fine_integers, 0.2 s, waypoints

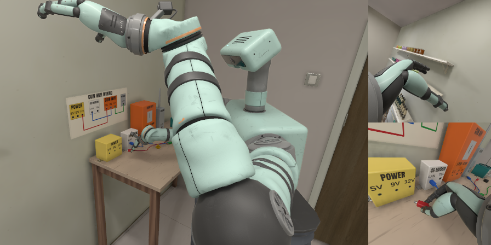R 506 -457 66, 53 3 -85, 6 -100 0, 2, tips 14 29 104, 15 49 106, 6 38 53. L 472 214 665, 77 -61 -19, -63 -68 -38, 81, tips 13 10 103, 18 -89 104, 3 -89 105. Base. Camera 283 644 641, -5 -94 -33, -100 3 7
50639,-45713,6590,-29985,-831,-8685,222,1351,2867,10447,1487,4874,10562,550,3825,5317,47170,21363,66471,19821,-11725,18831,8060,1268,1025,10333,1784,-8897,10428,341,-8946,10526,0,0,0

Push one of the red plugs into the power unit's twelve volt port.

51587,-46096,6434,-30421,1458,-8780,0,1501,3967,10097,1537,3724,10112,549,3826,5307,47182,21355,66441,19817,-11733,18829,8060,1267,1025,10334,1784,-8896,10429,341,-8945,10527,18,-8,2
